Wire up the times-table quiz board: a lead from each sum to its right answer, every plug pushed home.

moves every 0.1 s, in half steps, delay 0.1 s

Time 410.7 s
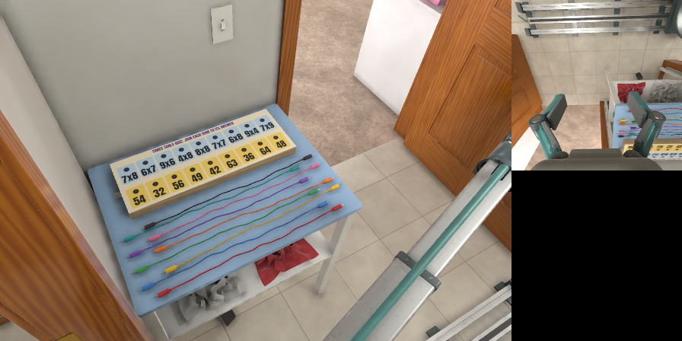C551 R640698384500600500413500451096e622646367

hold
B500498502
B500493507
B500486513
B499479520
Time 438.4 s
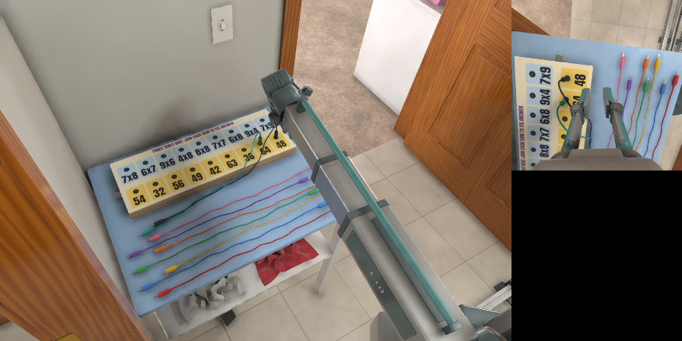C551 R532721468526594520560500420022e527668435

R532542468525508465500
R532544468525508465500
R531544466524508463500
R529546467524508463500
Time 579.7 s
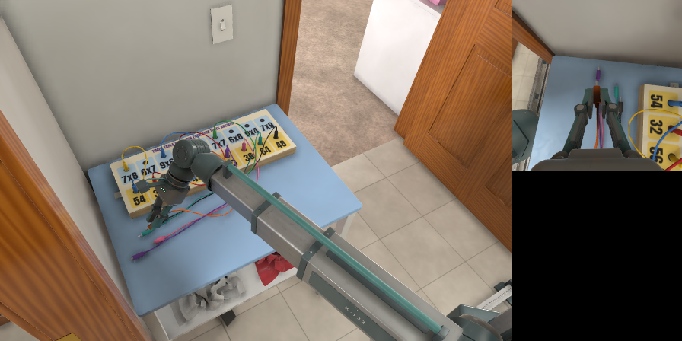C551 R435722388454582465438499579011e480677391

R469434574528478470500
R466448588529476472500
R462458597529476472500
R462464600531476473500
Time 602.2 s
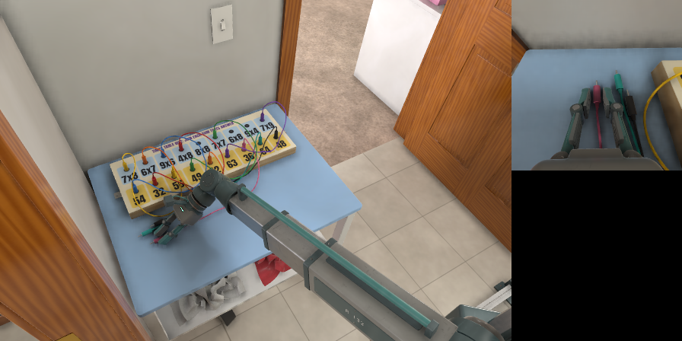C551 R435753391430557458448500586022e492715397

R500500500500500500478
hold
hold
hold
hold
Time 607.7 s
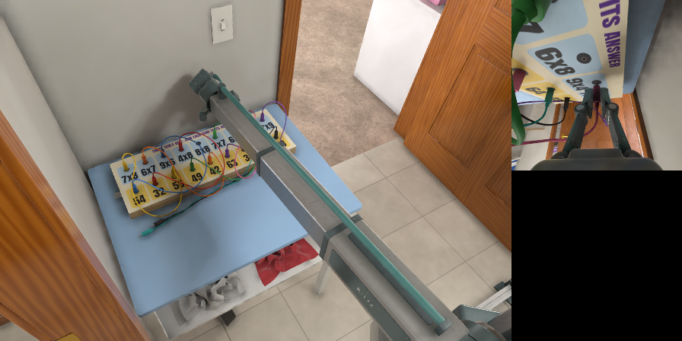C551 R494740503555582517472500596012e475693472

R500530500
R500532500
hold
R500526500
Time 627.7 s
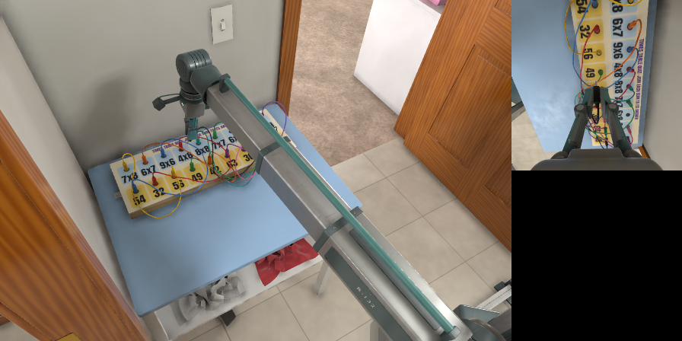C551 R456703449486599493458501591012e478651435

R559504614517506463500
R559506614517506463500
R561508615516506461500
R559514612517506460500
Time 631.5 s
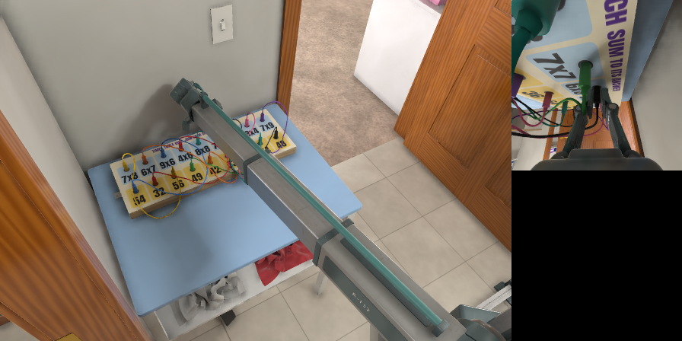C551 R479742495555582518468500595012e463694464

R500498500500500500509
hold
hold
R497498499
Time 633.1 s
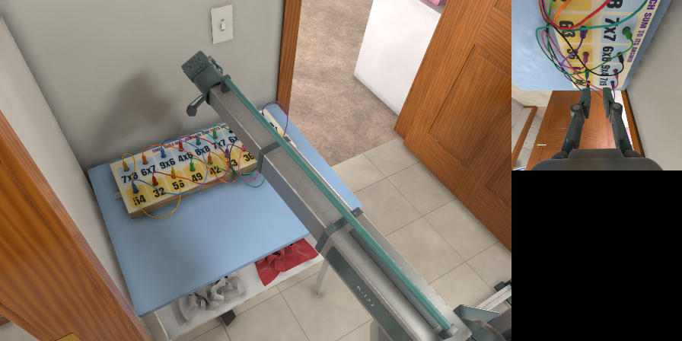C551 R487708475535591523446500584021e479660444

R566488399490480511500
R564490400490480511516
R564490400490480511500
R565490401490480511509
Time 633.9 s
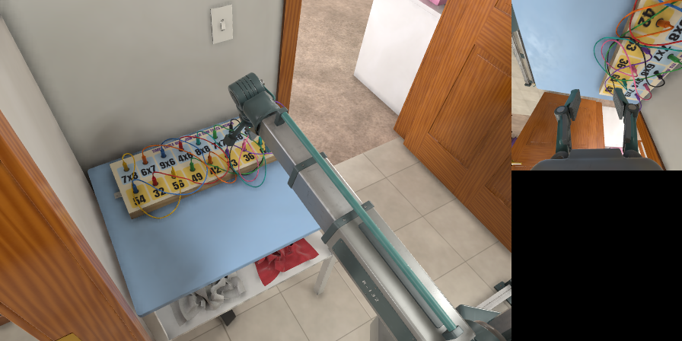C551 R507705443518596519428500570056e510654411

R517498475497494502500
hold
hold
R500500500
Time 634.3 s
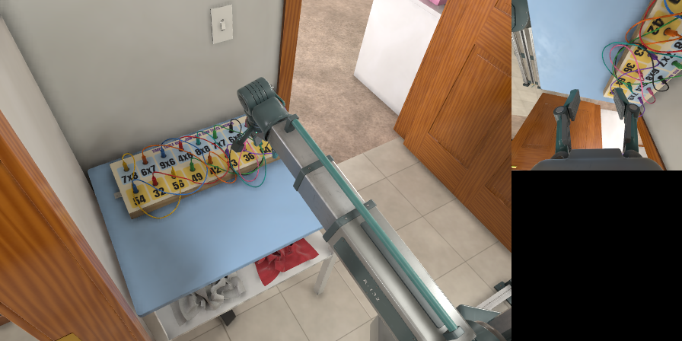C551 R511704437516597518425500566057e516654406

hold
hold
hold
hold
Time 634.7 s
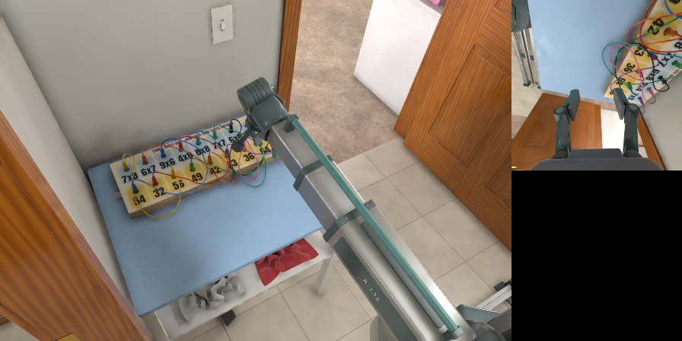C551 R511704437516597518425500566057e515654406

hold
hold
hold
hold
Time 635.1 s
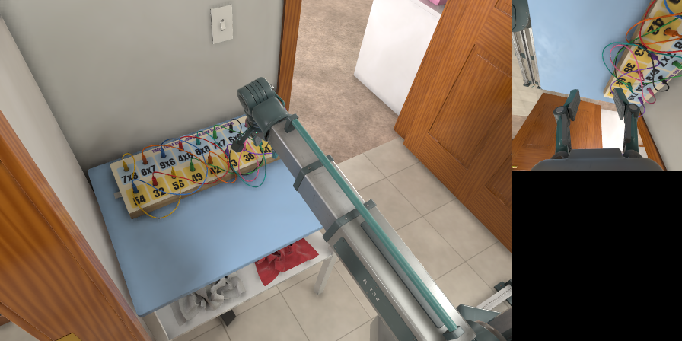C551 R511704437516597518425500566057e515654406

done
